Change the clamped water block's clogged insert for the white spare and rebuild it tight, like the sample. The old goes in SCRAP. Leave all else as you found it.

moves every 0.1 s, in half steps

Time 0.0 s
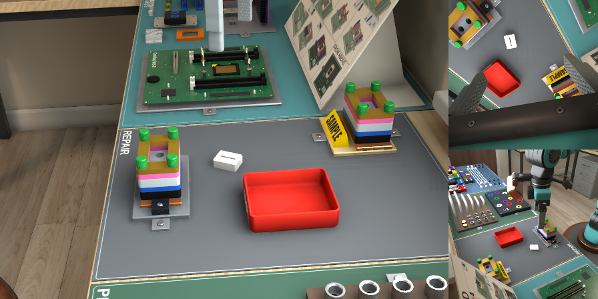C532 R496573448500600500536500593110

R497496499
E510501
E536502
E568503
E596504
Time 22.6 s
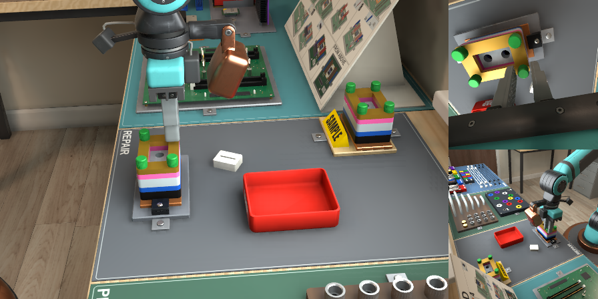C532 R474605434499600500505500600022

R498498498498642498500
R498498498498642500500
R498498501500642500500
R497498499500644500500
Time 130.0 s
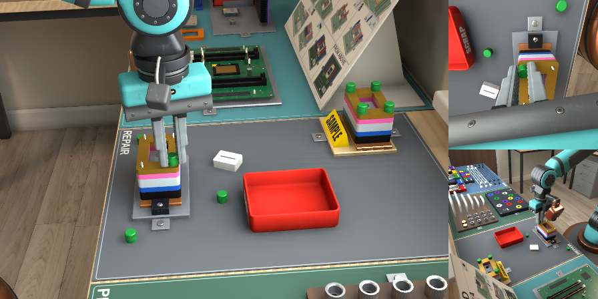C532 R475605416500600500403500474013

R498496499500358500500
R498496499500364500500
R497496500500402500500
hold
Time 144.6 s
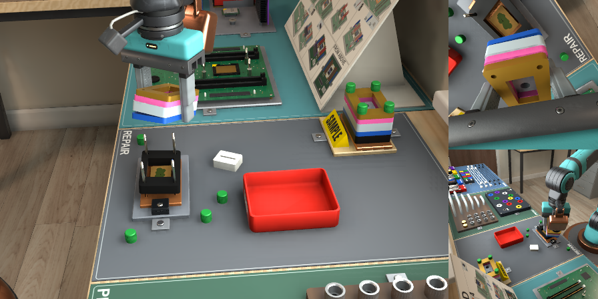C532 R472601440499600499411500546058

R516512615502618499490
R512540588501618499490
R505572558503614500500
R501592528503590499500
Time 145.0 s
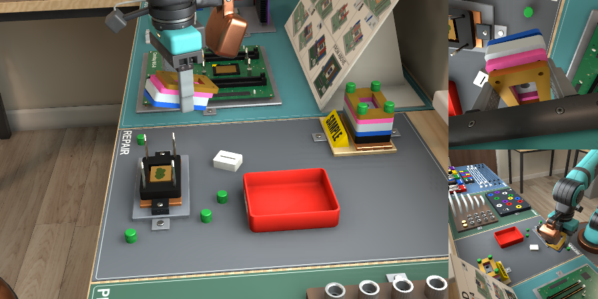C532 R475607459500600500467500594058

R499592510501560498500
R500572502500532498500
R498552500
R498526500
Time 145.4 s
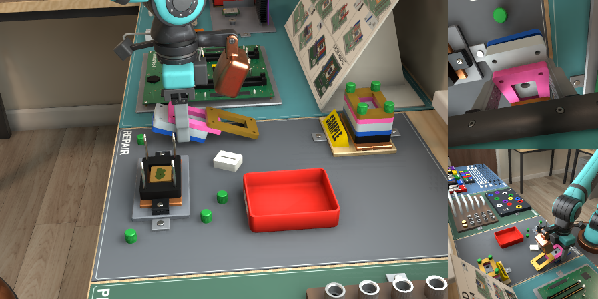C532 R475620460500600500493500600058

hold
R498504500
hold
hold
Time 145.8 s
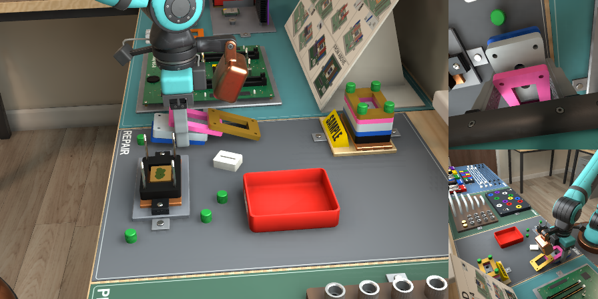C532 R475622460501600500494500600058

hold
R498496500500500500500
hold
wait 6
R498496500500500500514
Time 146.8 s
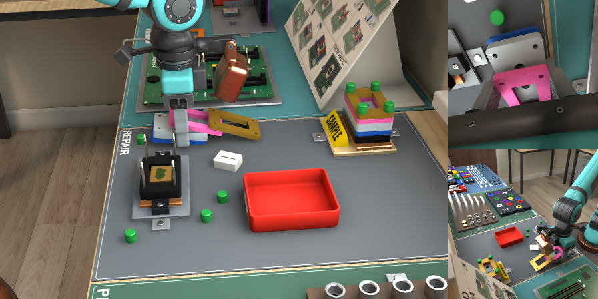C532 R475622460501600500494500600058

hold
hold
R498498498
hold
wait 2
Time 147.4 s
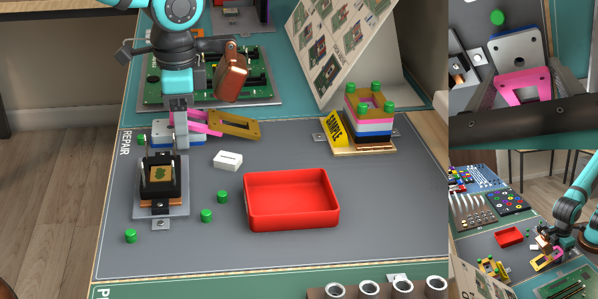C532 R475622460501600500494500600072

R498470500
R498442500500496502500
R498408500500478500500
R496394492500454500500
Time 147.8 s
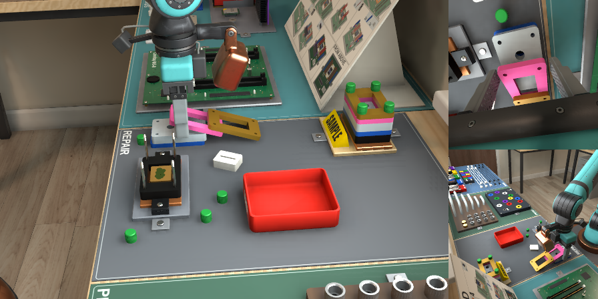C532 R475615460500600500491500600072

R493408465500424500500
R487436431500402500500
R483464406500386500500
R481484395500380500500
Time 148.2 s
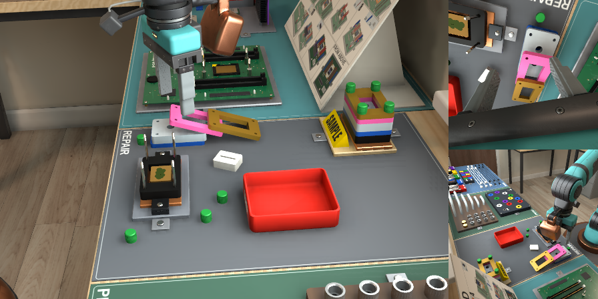C532 R473602451500600500444500583072

R479492385500380500500
R476496369499384501500
R476502366498392501500
R482518402500404500500
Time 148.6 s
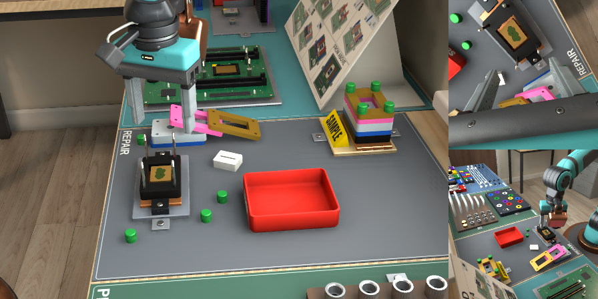C532 R470602431500600500405500530072

R489538447500420500500
R495552483498448500500
R498554496498472500500
R498538500
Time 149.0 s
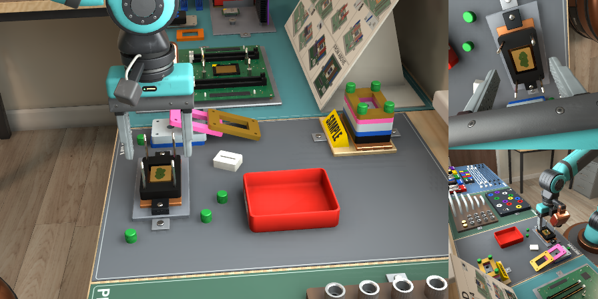C532 R469609425500600500400500495072

hold
hold
hold
R498500500
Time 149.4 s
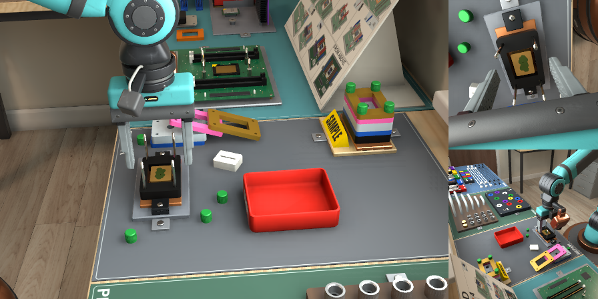C532 R469612425500600500400500493072

R498516500
R498532500
R498538500
R498532500
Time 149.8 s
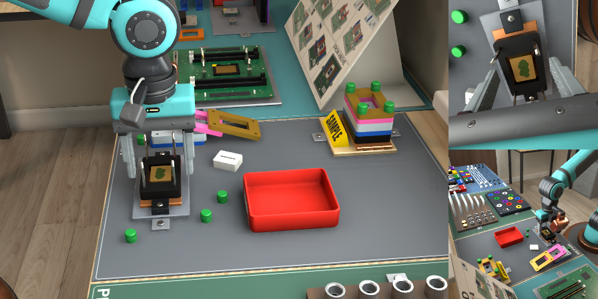C532 R469617425500600500400500494072

R498520500
hold
hold
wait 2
R498496498500500500460
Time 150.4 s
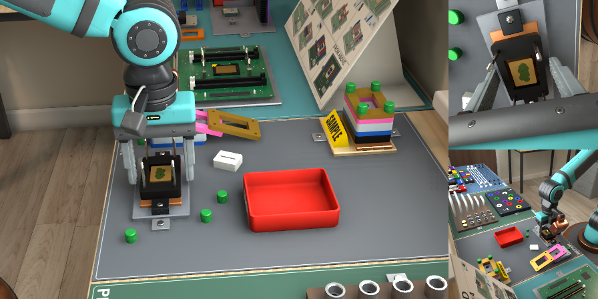C532 R469619425500600500400500494072

R498496498500500500460
R498496498500500500460
R498498500500500500490
R498498500500500500490
R498498500500500500490
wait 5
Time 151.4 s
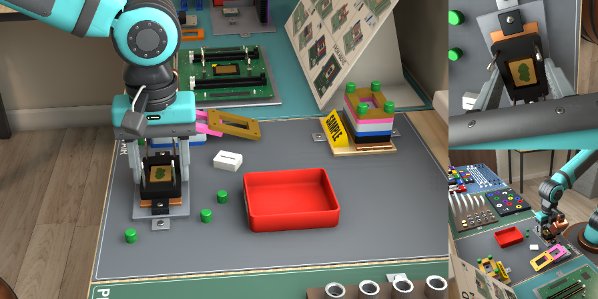C532 R469619425499600500400499494057

R498482500
R498466500
R498440500
R498424498
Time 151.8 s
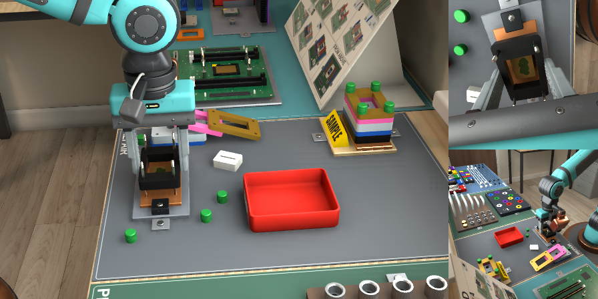C532 R469613425499600500400499494057

R498418498
R498426498
R498448500
hold
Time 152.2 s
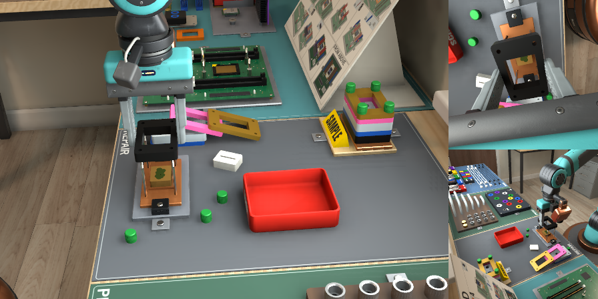C532 R469602425500600500400500494057

hold
hold
hold
R524494508
R553492517
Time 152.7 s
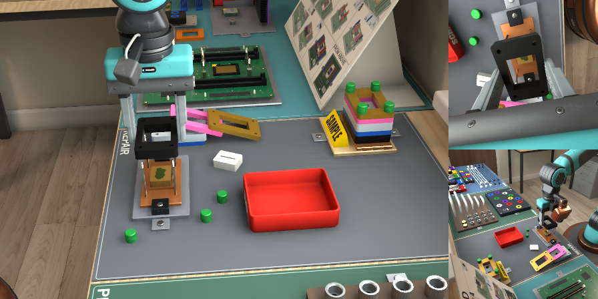C532 R469602425499600500400499494057

R584494527
R600496533
R608496535500502498500
R610496535
